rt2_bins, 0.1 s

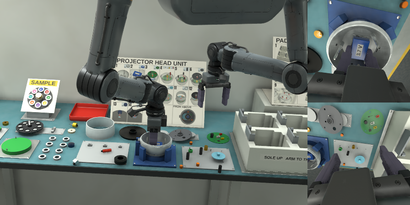R 283 -171 184, 0 0 -100, 0 -100 0, 94. L 242 82 56, 0 0 -100, -95 32 0, 33. Base. Camera -968 487 780, 87 -29 -40, -30 -95 4

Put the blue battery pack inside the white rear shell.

0 128 128 128 128 128 128 0 128 128 126 128 128 128 177 128 128 128
